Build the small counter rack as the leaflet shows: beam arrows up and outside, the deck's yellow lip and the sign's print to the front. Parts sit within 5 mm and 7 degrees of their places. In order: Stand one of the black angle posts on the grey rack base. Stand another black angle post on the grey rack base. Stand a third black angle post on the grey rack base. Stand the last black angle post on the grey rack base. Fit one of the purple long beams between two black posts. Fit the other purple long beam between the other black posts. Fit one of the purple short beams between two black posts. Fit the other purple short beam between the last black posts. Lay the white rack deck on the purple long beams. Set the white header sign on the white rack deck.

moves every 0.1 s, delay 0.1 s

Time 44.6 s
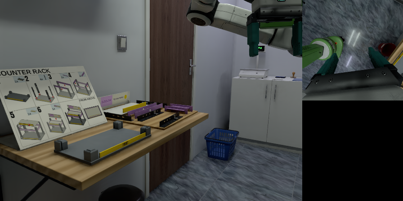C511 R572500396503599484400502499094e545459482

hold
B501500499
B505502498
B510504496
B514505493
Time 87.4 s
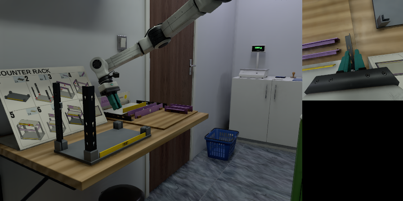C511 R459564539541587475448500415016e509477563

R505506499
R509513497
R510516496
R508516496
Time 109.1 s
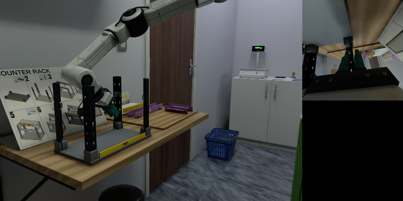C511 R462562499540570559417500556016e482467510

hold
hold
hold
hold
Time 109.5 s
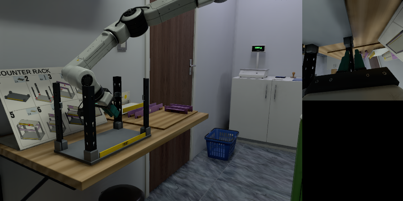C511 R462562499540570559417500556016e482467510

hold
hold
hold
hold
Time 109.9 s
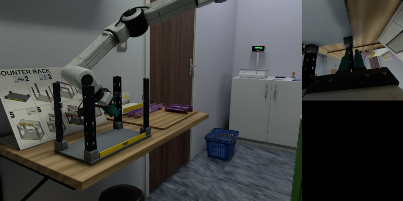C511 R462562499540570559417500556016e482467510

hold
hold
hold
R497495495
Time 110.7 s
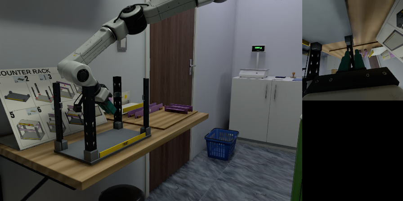C511 R459556494539571558417500556016e481465508

R484466495494500504500
R484465510490500507500
R487467524487500508500
R490470537484500510500
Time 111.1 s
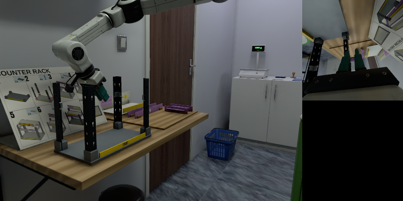C511 R452542495533580550417499556016e478453515

R494475546483500511500
R499481551482500511500
R503486552482500511500
R507491553483500511500
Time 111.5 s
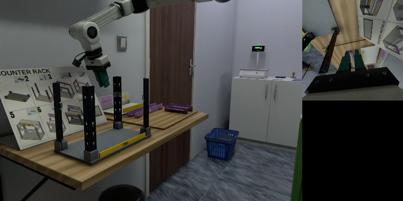C511 R450532517516595525417500555016e489436557

R512496552484500510500
R519502550485500509500
R526508547486499509500
R532514542487499508500
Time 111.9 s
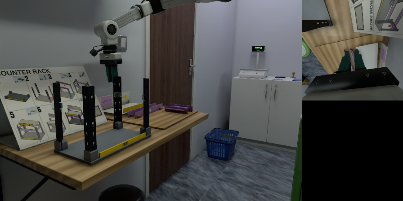C511 R456531536504600506416500555016e507435578

R536517538488500507500
R539518536489500507500
R541517534488500508500
R543516531487500508500
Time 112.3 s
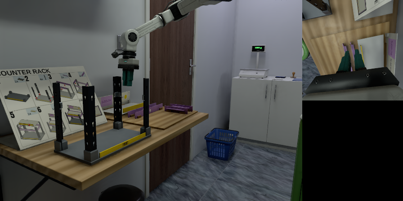C511 R472539553492599488416500554016e536441595

R544515530487499508500
R542516529486499509500
R539518527486499509500
R531519521487499508500
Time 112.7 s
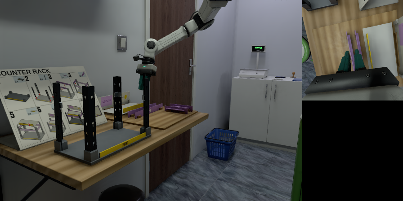C511 R492547567478592466416500554016e578456597

R522519514489499507500
R512517507492499505500
R505512502496499502500
R501506500
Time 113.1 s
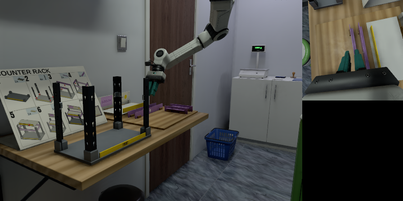C511 R498553570472585455415500553016e589467592

R501502500500500500500
hold
hold
hold
R498507497
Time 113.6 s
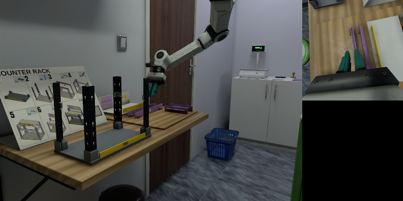C511 R499554571472585455415500553016e589467591

R496516495
R496522493
R497522493
R498520495
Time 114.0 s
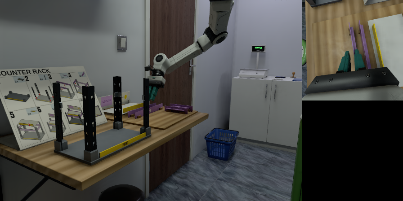C511 R497560569472585455415500553016e587471590

R499518498
R499515499
R500512500
R500507500
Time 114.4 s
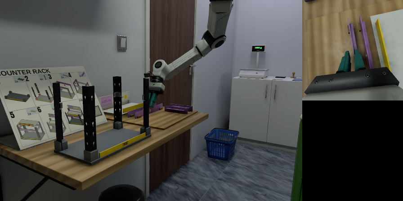C511 R497568567472585455415500553016e584476588

hold
hold
R500499500500500500484
hold
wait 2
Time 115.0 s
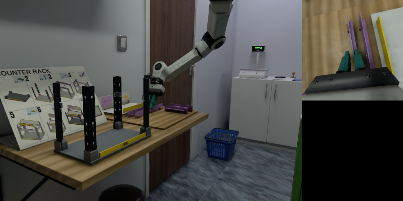C511 R497570567472585455415500553016e584478587

hold
hold
hold
hold
R500492500
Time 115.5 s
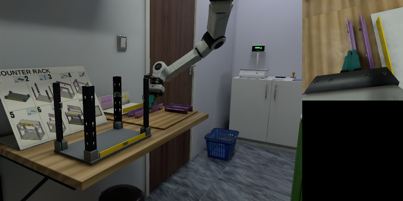C511 R497570568472585455415500552002e584478587

R500484499
R499480497
R496480494
R490476487
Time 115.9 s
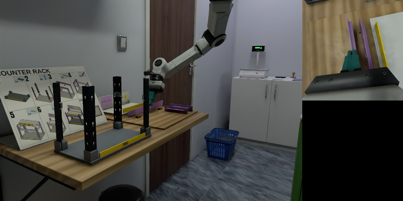C511 R496564567472585455415500553002e585474589

R484471478
R479465469
R476462464500500500500
R475461462
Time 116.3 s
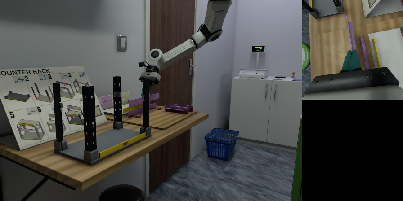C511 R489551556472585455415500553002e581467593

R475461462500501499500e468478509
R475461461
R475462460
R475462460500500500500
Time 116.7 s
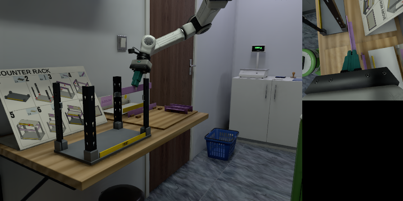C511 R477533538473585456416501554002e562455598

R476462460501500500500
R477463458
R478465456
R480469453500500500500
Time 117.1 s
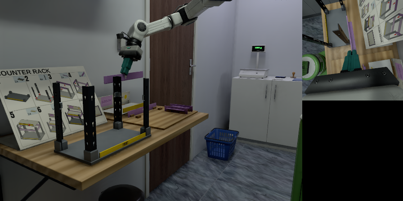C511 R466517520473586457416500554002e543444596

R484472450500501499500
R490480446
R495488443
R501496441500500501500
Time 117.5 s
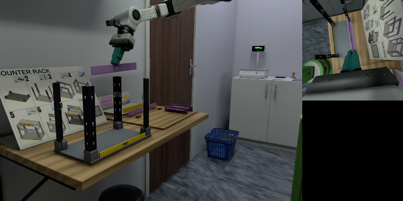C511 R461509500473586457416501554002e527438591

R506502441499501501500e458505471
R509508442e461515468
R510512443498500501500
R511515444
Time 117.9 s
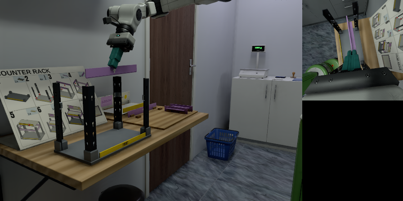C511 R464512472472585456417501555002e504442574

R511519448499501501500
R509523458
R508524470
R505519484
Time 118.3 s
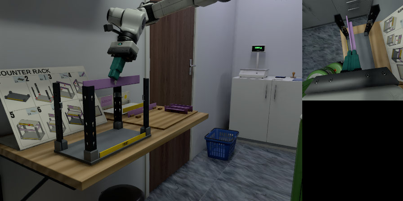C511 R467521455471585456417500556002e495451562

R502513493
R500506499
hold
hold
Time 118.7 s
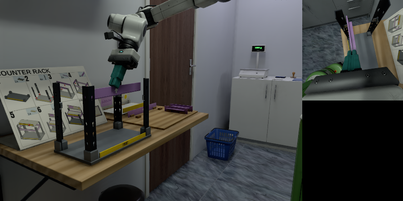C511 R468526451471585456417500556002e494457558

R501499500
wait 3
R501499500
R503499498
R504500497
R505500497
R505500497
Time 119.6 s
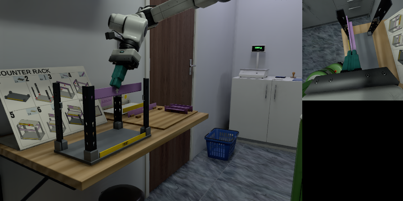C511 R469526451471585456417500556002e494457557

R505500497
R504500497
R504500497
R505500497
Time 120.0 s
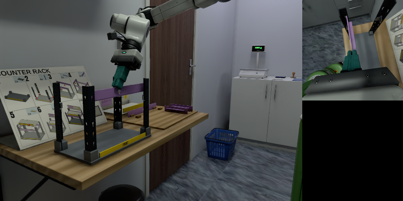C511 R471527449471585456417500556002e494459556

R505500497
R505500497
R505500497
R504501498
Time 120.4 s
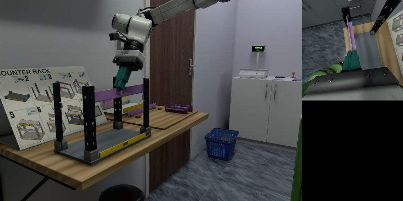C511 R473527448471585456417500556002e493460555

R502503499
R501504499e499501499
R501505500e499500499
R501505500
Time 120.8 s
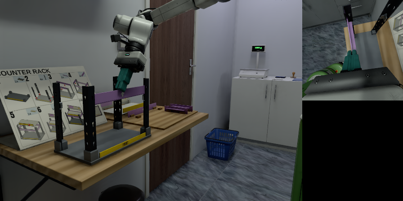C511 R474528447471585456417500556002e493461554

R500504500
R500504500
R500504500
R500504500
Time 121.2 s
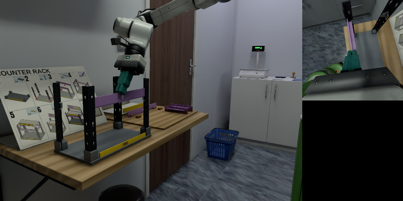C511 R474531447471585456417500556002e493462554

R500504501
R500505501
R500505501
R500503500
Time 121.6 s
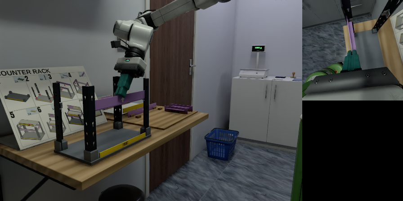C511 R474533448471585456417500556002e494463554

R500501500
hold
hold
R500499500
hold
hold
hold
R500500500500500500514
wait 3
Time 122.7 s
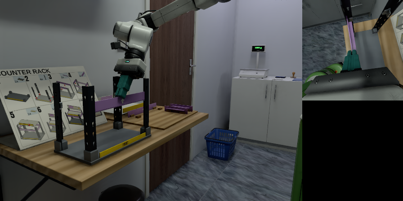C511 R474534448471585456417500556002e494464554

hold
hold
hold
hold
R501492501
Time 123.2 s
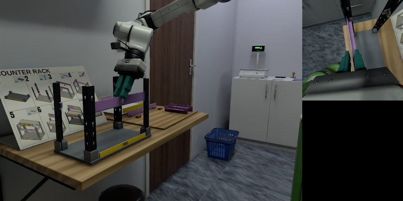C511 R474534448471585456417500556016e494464554

R502483503
R501472507500501500500
R499464511500504500500
R495460521501510500500
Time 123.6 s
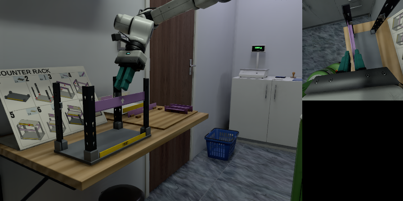C511 R474523451470585456418500558016e494458558

R489460532502517499500e506475520
R483465542502523498500
R480472547501527498500
R480479549501529498500
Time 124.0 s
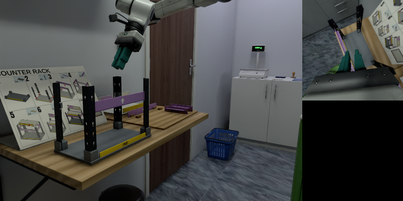C511 R469509465461586467436500577016e497451565

R481485549502529498500
R481491548501529499500
R483496547501530499500
R486500546501530499500
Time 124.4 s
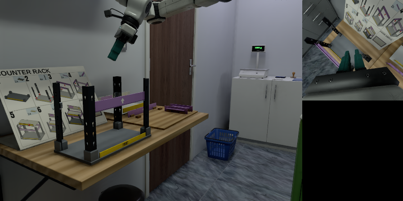C511 R460504488453588489479501598016e506448575

R488504546501529500500e512501511
R491509546500529500500
R495514545500529501500
R500519544501529501500
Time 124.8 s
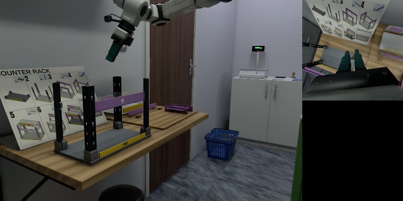C511 R457506505453588508517501598016e510449578

R504523544501529501500
R509527546502529502500
R514530547502529502500
R518531547502529501500
